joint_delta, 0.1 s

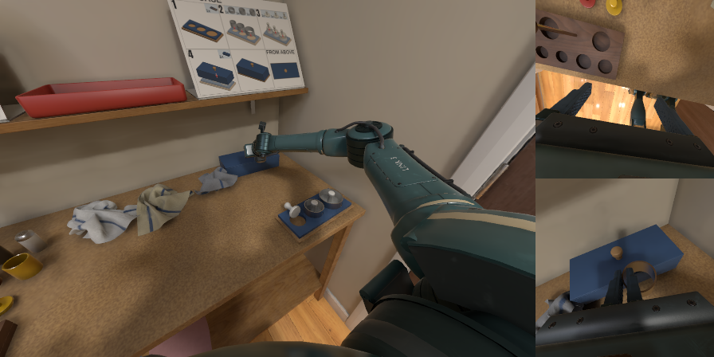R joints 92 42 -110 67 -136 41 -107, 730 -366 155, 79 -23 -57, -28 -96 -1, 8. L joints 124 69 -108 113 106 -98 44, 388 319 258, 0 0 -100, 0 -100 0, 110. Torso joints 336. Base. Head -32 36. Camera 104 -46 521, 69 -43 -58, -52 -85 0

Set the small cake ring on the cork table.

R511538497590459541548498 L501500500500500499500500 B500500500 E501500
